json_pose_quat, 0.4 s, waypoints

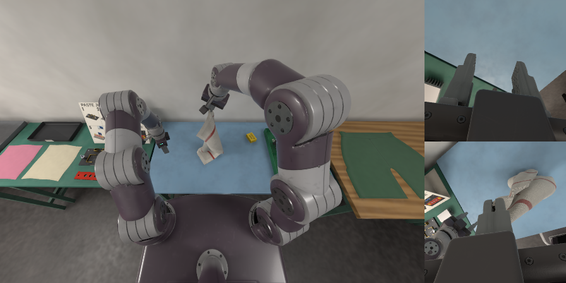R 500 8 434, 38 19 -91, -29 -91 -31, 3. L 460 281 157, 0 0 -100, -92 -38 0, 50. Base. Head 0 56. Camera 14 2 876, 56 0 -83, 0 -100 0
{"right": {"position": [0.500, 0.008, 0.434], "rotation": [0.130, -0.961, 0.174, -0.172], "gripper": 0.003}, "left": {"position": [0.460, 0.281, 0.157], "rotation": [0.001, -0.831, 0.556, 0.001], "gripper": 0.050}, "base": [0.000, 0.000, 0.000], "head": [0.001, 0.971]}

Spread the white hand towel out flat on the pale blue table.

{"right": {"position": [0.501, -0.071, 0.371], "rotation": [0.068, -0.983, 0.110, -0.129], "gripper": 0.000}, "left": {"position": [0.482, 0.222, 0.144], "rotation": [0.001, -0.785, 0.620, -0.002]}, "head": [0.002, 0.972]}
